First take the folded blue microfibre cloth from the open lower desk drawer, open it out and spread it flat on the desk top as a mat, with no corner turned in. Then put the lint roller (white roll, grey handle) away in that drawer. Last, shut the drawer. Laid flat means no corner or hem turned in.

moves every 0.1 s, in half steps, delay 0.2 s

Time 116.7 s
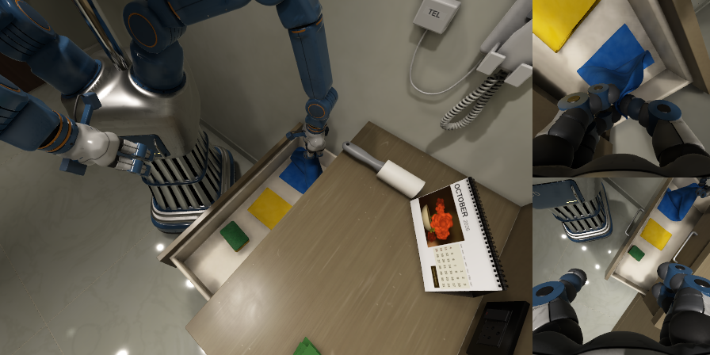C561 R428602318521594527596485474076t500450616i515548618m485548618e357529347 L535669372500600500476500597000t500510611i515489614m485490614e500545390

R541540527522520486500t500512500i500488500m500488500 L487402492501474502500m500505497
R543540529522520486500t500507500i500494500m500494500 L487402492500474500500i500506497
R543542529522522486500t500507498i500494499m500494499 L487402489500474500500
R541542527521522485500t500503500i500498500m500498500 L485404489500476500500
R543542526521520485500t500504499i500497499m500497499 L481406484500478500500t500494497
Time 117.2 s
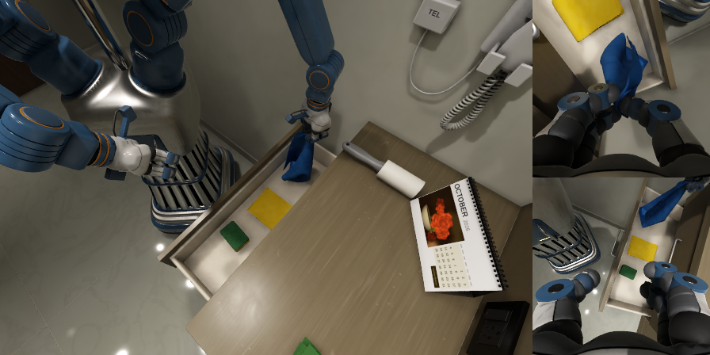C561 R441615326541582540585482450046t500465616i515534617m485534617e359538340 L531639369500600500451500587000t500510611i516489614m485490614e486526393

R543542526522520486500t500511496i500491497m500491497 L476408480501480502500
R541542527522520486500t500501500i500499500m500499500 L473412475501482502500m500506497
R541542527521522485500t500506498i500495499m500495499 L470414472500484500500t500494496
R541542527521522485500t500497502i500501501m500501501 L467414472500484500500
R541542527522522486500t500502500i500498500m500498500 L466416470500484500500i499507496m500507496
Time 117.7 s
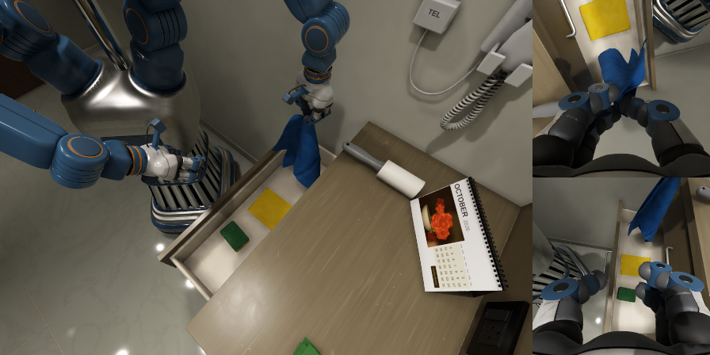C561 R453627333560566546571484431035t500472614i515529616m485529616e359550333 L524614363500600500436500577000t500509612i516489614m485489614e473515400

R543542529522520486500t500497502i500501501m500501501 L465418468500484500500
R543542529522520486500i500501501m500501501 L467418467500484503500
R541542527521522485500 L466418470500486503500
R541542527521522485500 L469420473500486500500
R543542529522522486500t500499500 L481432484500488500500
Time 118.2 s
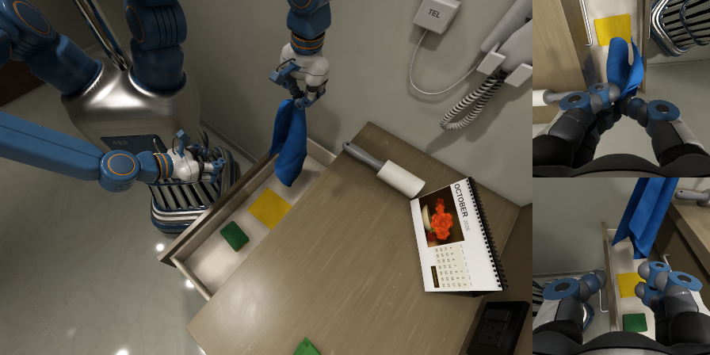C561 R463637339574550545556491418036t500470616i515529617m485529617e359570326 L516594356500600500426500567000t500509612i516489614m485490614e464510407

R539538526521520488500 L492450496500490500500
R523524515513512491500 L500474500
hold
R500500500
hold
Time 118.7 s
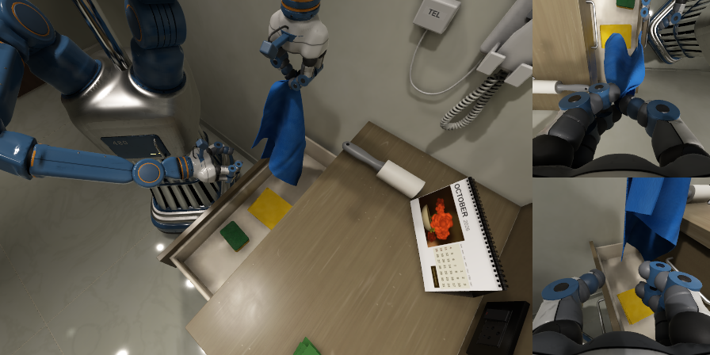C561 R472646345585534539542500409038t500469616i515529617m485529617e358590325 L512580353500600500420500560000t500509612i516490614m485490614e462509409

hold
hold
hold
hold
hold
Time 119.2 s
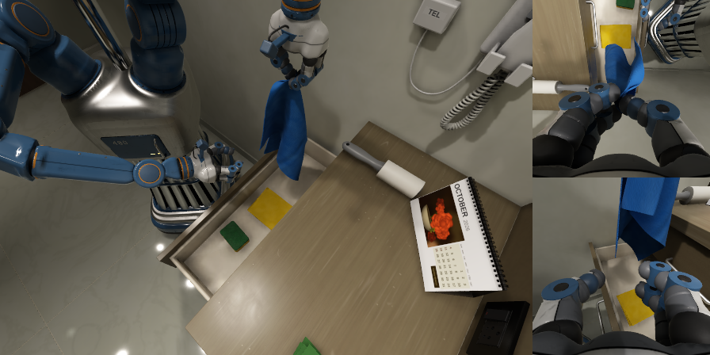C561 R472646345585534539542500409038t500469616i515529617m485529617e358590325 L512581353500600500420500561000t500509612i516490614m485490614e462509409

hold
hold
hold
hold
hold
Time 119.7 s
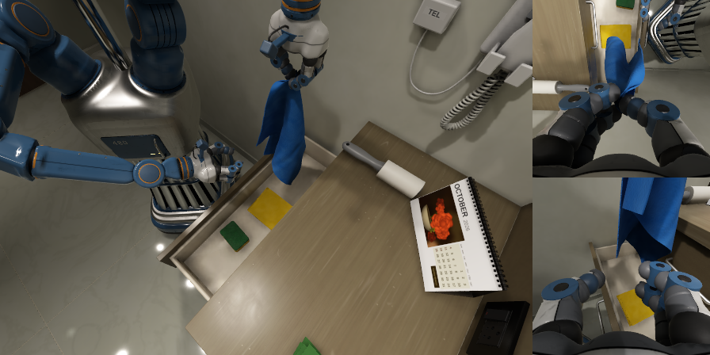C561 R472646345585534539542500409038t500469616i515529617m485529617e358590325 L512581353500600500420500561000t500509612i516490614m485490614e462509409

hold
hold
hold
hold
hold
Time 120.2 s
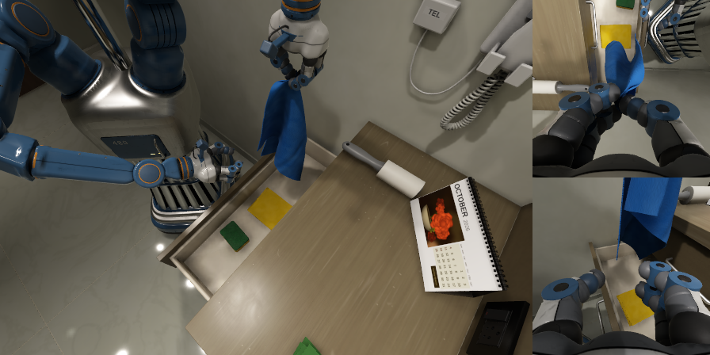C561 R472646345585534539542500409038t500469616i515529617m485529617e358590325 L513581353500600500420500561000t500509612i516490614m485490614e462509409

hold
hold
hold
hold
hold
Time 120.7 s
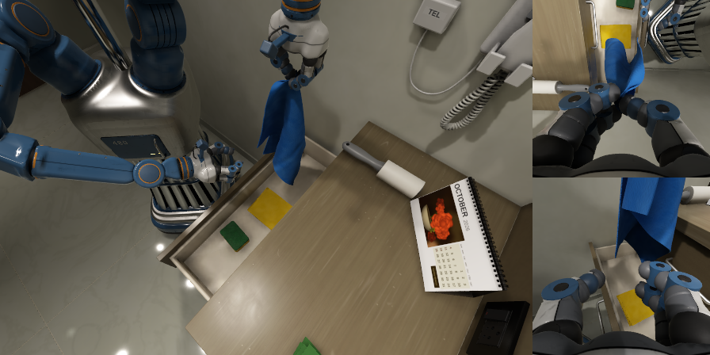C561 R472646345585534539542500409038t500469616i515529617m485529617e358590325 L512581353500600500420500561000t500509612i516490614m485490614e462509409

hold
hold
hold
hold
hold
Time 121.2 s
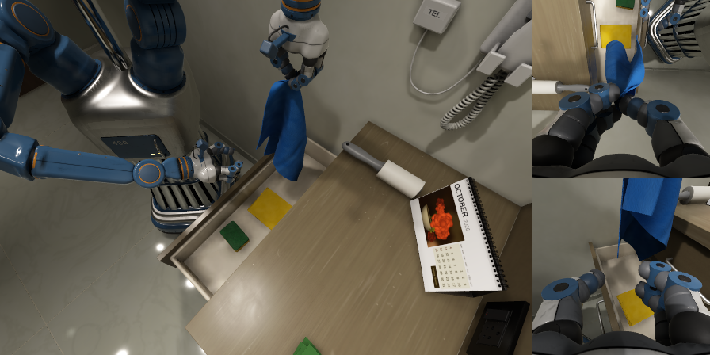C561 R472646345585534539542500409038t500469616i515529617m485529617e358590325 L512581353500600500420500561000t500509612i516490614m485490614e462509409

hold
hold
hold
hold
hold
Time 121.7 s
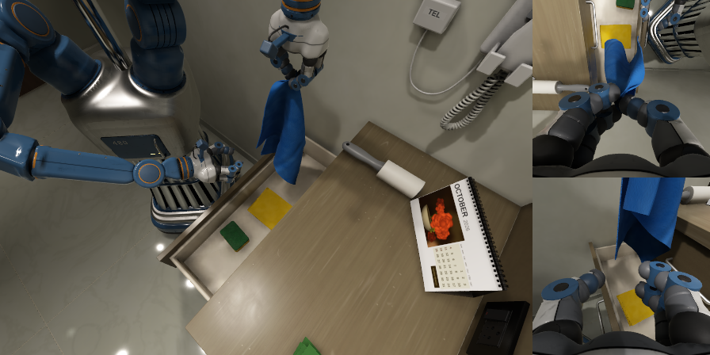C561 R472646345585534539542500409038t500469616i515529617m485529617e358590325 L512581353500600500420500561000t500509612i516490614m485490614e462509409

hold
hold
hold
hold
hold
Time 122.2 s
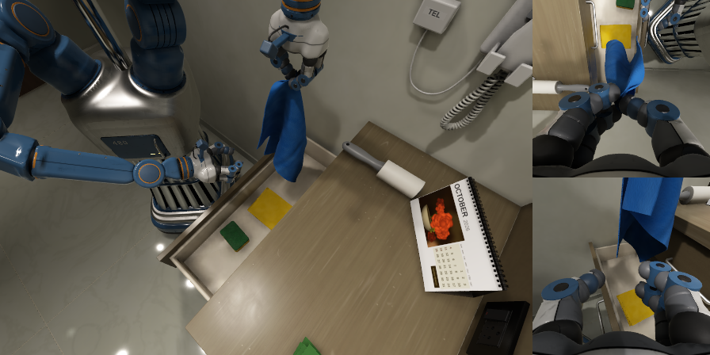C561 R472646345585534539542500409038t500469616i515529617m485529617e358590325 L512581353500600500420500561000t500509612i516490614m485490614e462509409

hold
hold
hold
hold
hold
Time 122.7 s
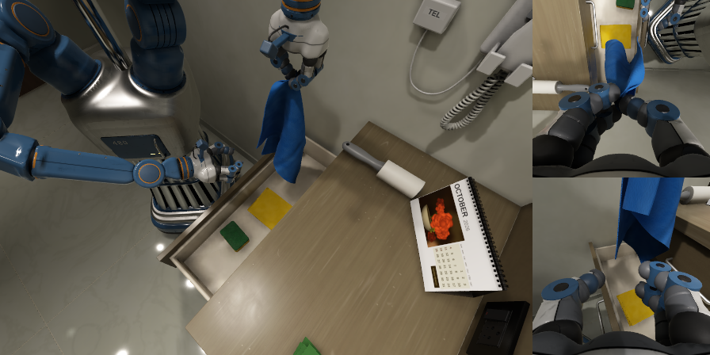C561 R472646345585534539542500409038t500469616i515529617m485529617e358590325 L512581353500600500420500561000t500509612i516490614m485490614e462509409

hold
hold
hold
hold
hold
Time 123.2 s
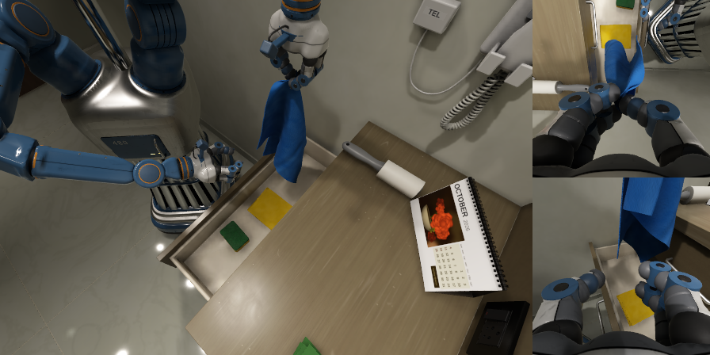C561 R472646345585534539542500409038t500469616i515529617m485529617e358590325 L512581353500600500420500561000t500509612i516490614m485490614e462509409

hold
hold
hold
hold
hold
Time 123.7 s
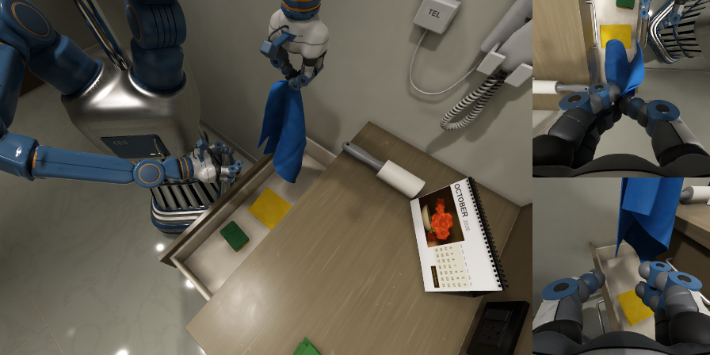C561 R472646345585534539542500409038t500469616i515529617m485529617e358590325 L512581353500600500420500561000t500509612i516490614m485490614e462509409

hold
hold
hold
hold
hold
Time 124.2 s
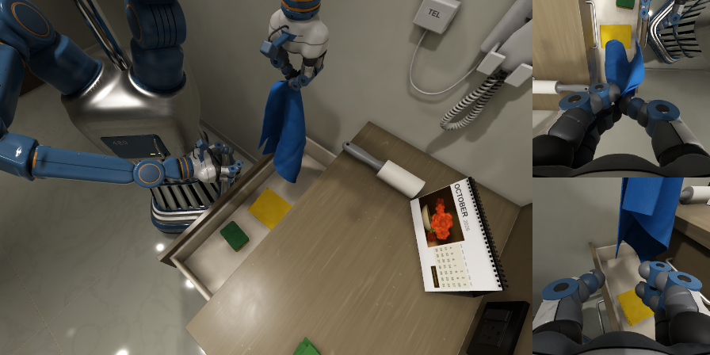C561 R472646345585534539542500409038t500469616i515529617m485529617e358590325 L512581353500600500420500561000t500509612i516490614m485490614e462509409

hold
hold
R524508520500504500500t500501500i500499500m500499500
R547516538500510503500t500502500i500498500m500498500
R557518545500510503500t500505499i500496499m500496499
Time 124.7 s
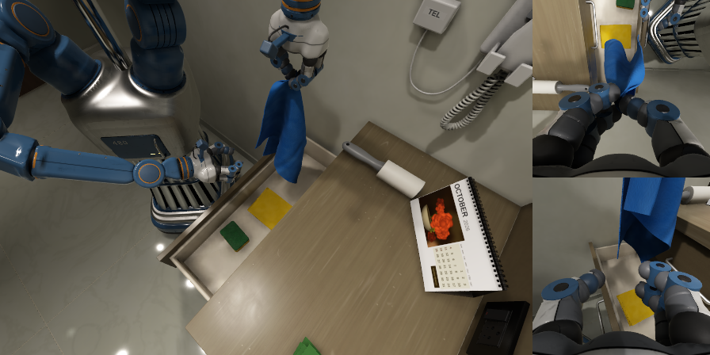C561 R472646345586534539541500409038t500469616i515529617m485529617e359592325 L512581353500600500420500561000t500509612i516490614m485490614e462509409

R557516542498510501500t500502500i500499500m500499500
R549518534498508501500 L498498501
R540516525t500499500
R537514518t500499500
R536514516
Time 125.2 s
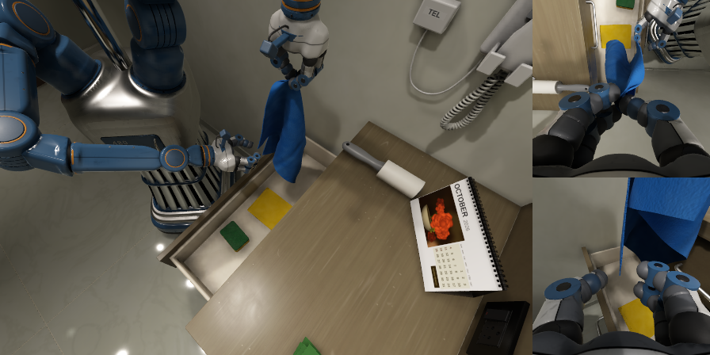C561 R487652356588536532534500406033t500472616i515527617m485527617e371600329 L512580353500600500420500561000t500509612i516490614m485490614e462509409

R535514514
R534512513
R520508508
hold
hold
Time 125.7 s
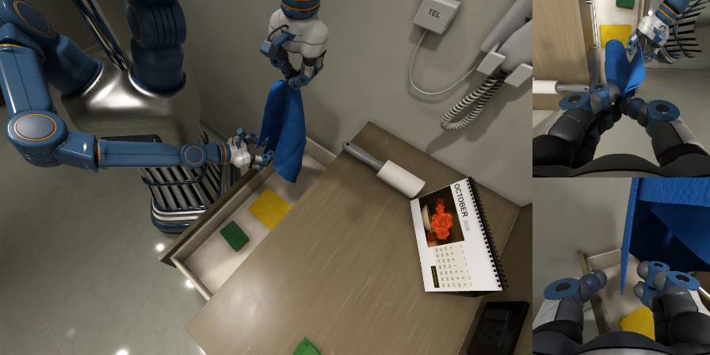C561 R497655360588536532534500406034t500471616i515527617m485527617e379603334 L512580353500600500420500561000t500509612i516490614m485490614e462509409

Rt500502500i500497500m500497500
Rt500505500i500495500m500495500
hold
Rt500505500i500495500m500495500
Rt500505500i500495500m500495500
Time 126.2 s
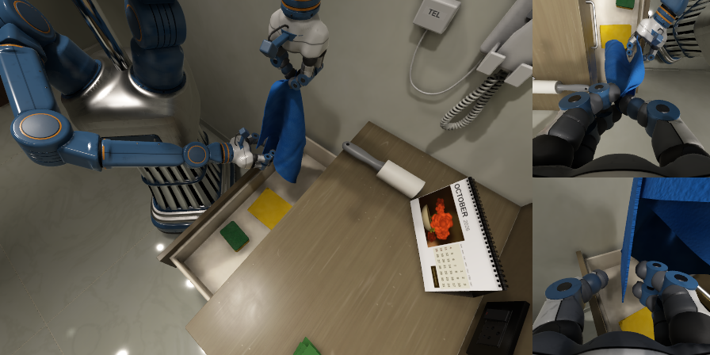C561 R496655360588536532534500406027t500474616i515524617m485524617e379603334 L512580353500600500420500561000t500509612i516490614m485490614e462509409

Rt500505500i500495500m500495500
Rt500505500i500495500m500495500
Rt500505500i500494500m500494500
Rt500505500i500494500m500494500
Rt500505500i500494501m500494501
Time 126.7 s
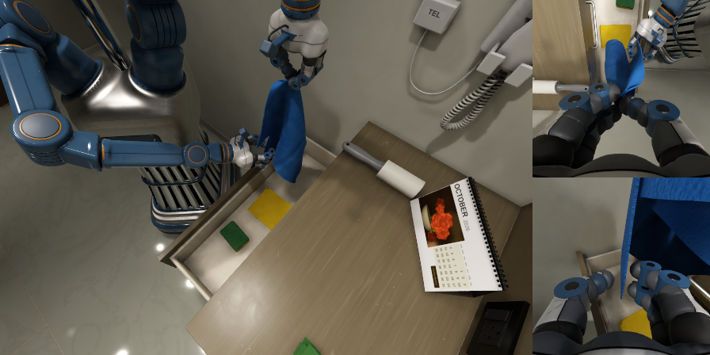C561 R496655360588536532534500406015t500481616i515518618m485518618e379603334 L512580353500600500420500561000t500509612i516490614m485490614e462509409

Rt500505500i500493502m500493502
Rt500505500i500492501m500492501
Rt500505500
Rt500505500i500493498m500493498
Rt500506500
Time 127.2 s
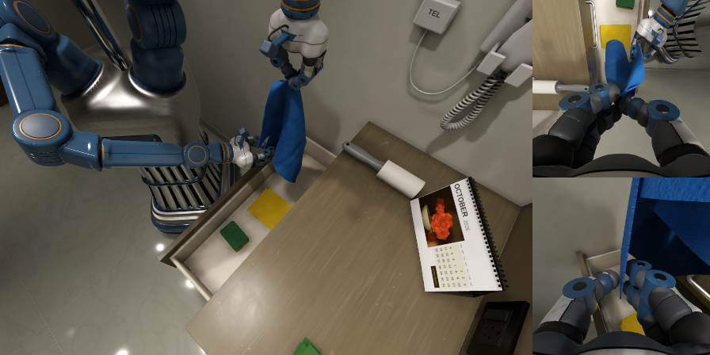C561 R496655360588536532534500406000t500488616i515510620m485510620e379603334 L512580353500600500420500561000t500509612i516490614m485490614e462509409

Rt500506499
Rt500506499m500496498
Rt500501499m501500500
Rm500499500
Rt500507496m500495498
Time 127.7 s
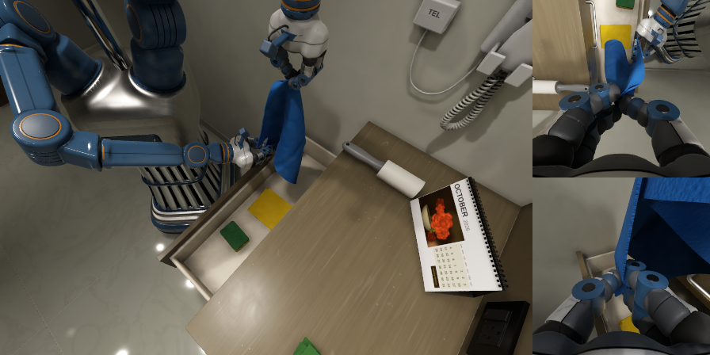C561 R496655360588536532534500406000t500491617i515509620m484510621e379603334 L512580353500600500420500561000t500509612i516490614m485490614e462509409

Rt500511494i500493497m500491496
Rt500515491i500490495m501488494
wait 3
R488494501t500514490 L500498500500464500500
R474490499 L500498500500426500500
R468486493500502500500 L500500500500412500500
R465482488500506500500 L500500500500412500500
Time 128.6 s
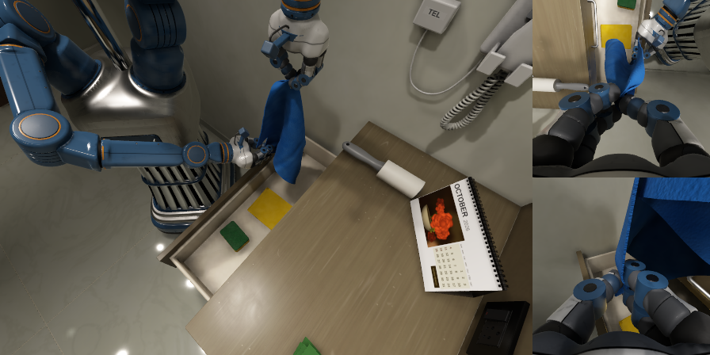C561 R495655360588536532534500406000t500493617i516508620m484510620e376603332 L513580353500600500411500545000t500509612i516490614m485490614e462509409

R461472476500512503500 L500500500500412500500
R453462462499516506500 L498498501500412500500
R451456456499520506500 L498498501500412500500
R451456456499520506500t500513491 L501500502500412500500
R451458456499520506500 L501500502500412500500
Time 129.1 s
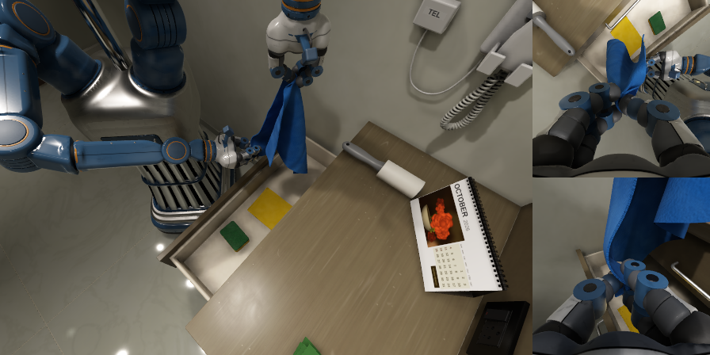C561 R484647353590538522524500403000t500493617i516508620m484509620e362598326 L512580353500600500406500465000t500509612i516490614m485490614e462509409

R453458455499520506500 L500500500500412500500
R453456455499520506500 L498498501500412500500
R454458457496520505500e448466493 L500498500499418498500
R466464470485508506500e468462496 L500498500497446500500
R478470484473494507500e487444499 L500498500496478498500
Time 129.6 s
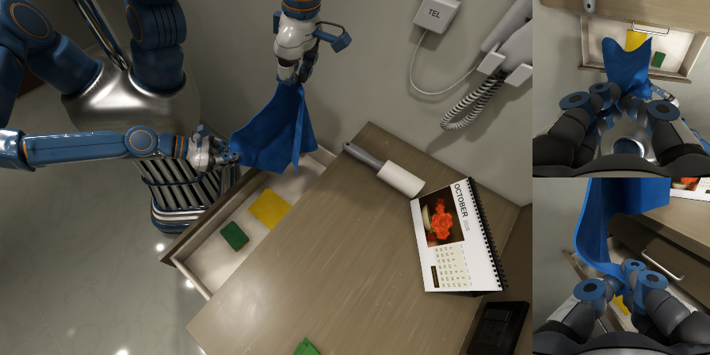C561 R469635340590544502503499400000t500493617i516508620m484510620e348589323 L513580353500600500469500405000t500509612i516490614m485490614e462509409

R486474490466488507500e500430503 L502498499495494496500
R486474490465488506500 L503498498493498497500
R486472490466488507500 L502498499494498499500
R485472489466488507500 L502498499494498499500
R486472490466488507500 L502498499493498497500
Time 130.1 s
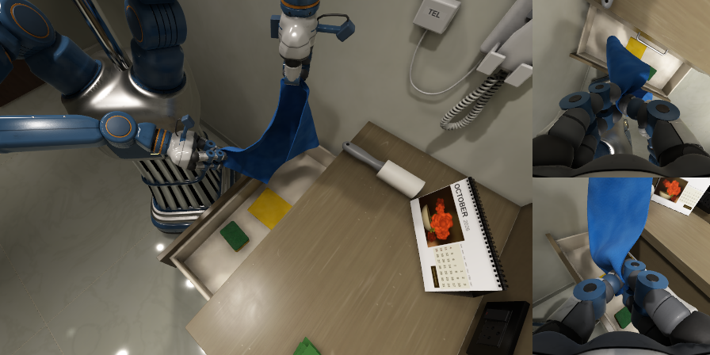C561 R465628336588548497511474404000t500493617i516508620m483510620e346572324 L513580353502600495479496402000t500509612i516490614m485490614e461508411

R484474492466490507500 L502498499493498497500
R484472492466488507500 L502496499493498497500
R485474489466488507500 L502496499493496497500
R486472490466488507500 L502498499493496497500
R486474490465488506500
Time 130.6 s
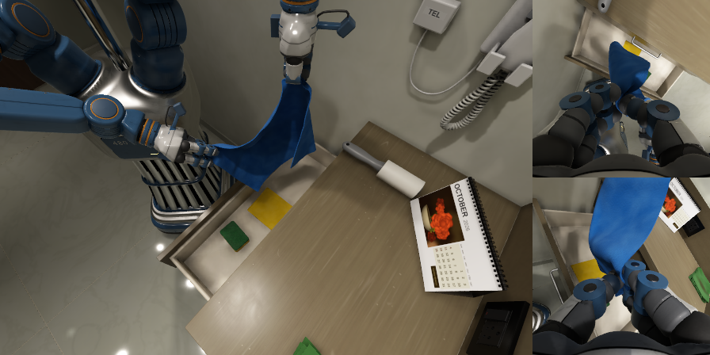C561 R460620333585552490524446420000t500493616i516508620m483509620e346556329 L513580352504599489481490402000t500509612i516490614m485490614e459508413

R486472490465488506500 L502498499496498498500
R485474489466490507500m502489494 L502498499493498497500
R485472489466490507500 L502498499493496497500
R487472489466488507500 L502498499493496497500
R487474489466488507500 L502498496493498497500
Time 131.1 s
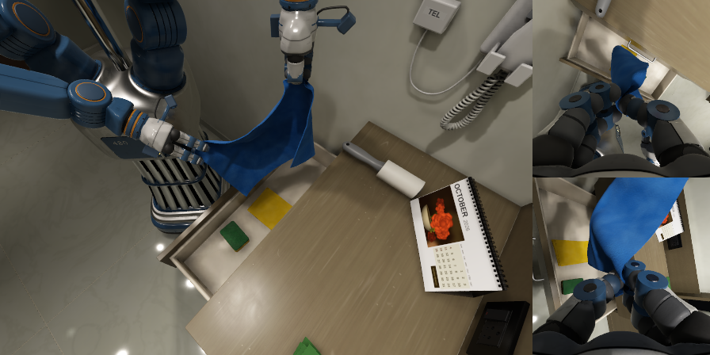C561 R456613331583553482535425444000t500493616i516508620m483509620e345543335 L514579351506599484483486402000t500509612i516490614m485490614e458507414

R489474488466490507500t500513491e498468521 L502498499494498499500
R489474488466490507500i499489494 L502498499494498499500
R491468487466490507500t500514491 L503498498492496496500
R490450475477504506500m504492496 L511496487484494494500
R489432464491522504500 L518492477475494493500
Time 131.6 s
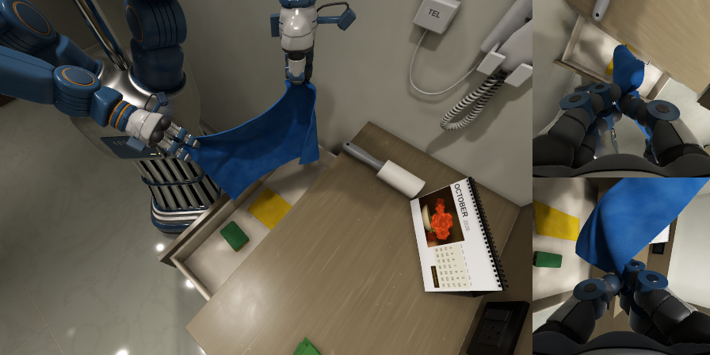C561 R453606328582551473545414475000t500493616i516508620m481505618e345533342 L514579351509597479486480403000t500509612i516490614m485490614e457507416

R495420455498532504500 L523490471469492491500
R503416449501534504500t500514491i499487493m505492496 L527492469466490490500e492498506
R510420446502536503500e549446583 L527494466463492490500e495498503
R518432443501536502500 L529496465466492490500
R528452443495528496500 L539498452470494489500
